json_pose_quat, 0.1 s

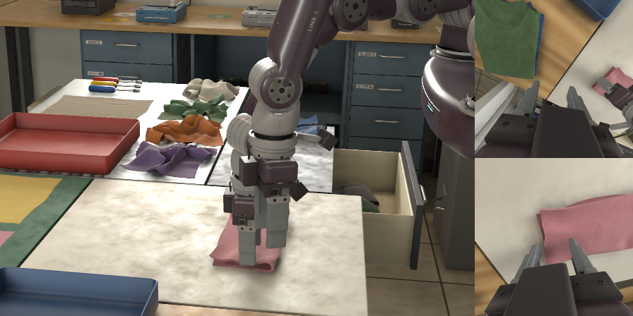R 448 96 833, -1 -9 -100, -4 -100 9, 59. L 399 303 973, 0 0 -100, 35 -94 0, 56. Base. Camera 331 1312 1456, 11 -93 -34, -99 -12 2
{"right": {"position": [0.448, 0.096, 0.833], "rotation": [0.043, 0.999, -0.020, -0.006], "gripper": 0.059}, "left": {"position": [0.399, 0.303, 0.973], "rotation": [0.002, 0.984, 0.177, 0.001], "gripper": 0.056}, "base": [0.000, 0.000, 0.000]}

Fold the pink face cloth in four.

{"right": {"position": [0.449, 0.094, 0.824], "rotation": [0.042, 0.999, -0.030, -0.003]}}
